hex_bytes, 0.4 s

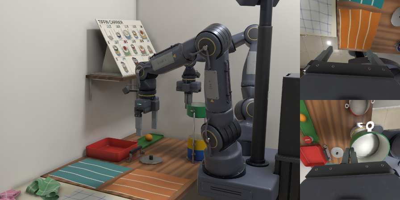R 186 370 1820, 0 100 0, 88 0 -47, 3. L -9 378 1417, 0 100 0, 47 0 88, 110. Base. Camera 625, 0 18 98, 100 -1 0

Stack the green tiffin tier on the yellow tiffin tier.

7FA841805800800800FF78047FF802800800800000800800800
